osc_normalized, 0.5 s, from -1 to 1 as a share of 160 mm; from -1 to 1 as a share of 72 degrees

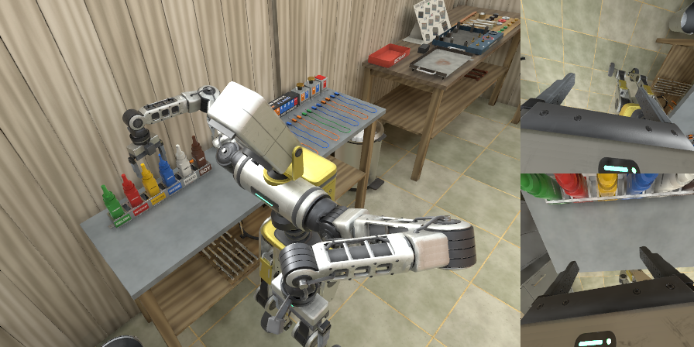R 225 -522 281, 0 0 -100, -98 -18 0, 110. L 303 317 361, 0 0 -100, 0 -100 0, 110. Base. Camera 558 568 1095, -47 -60 -65, -74 67 -9

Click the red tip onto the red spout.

done
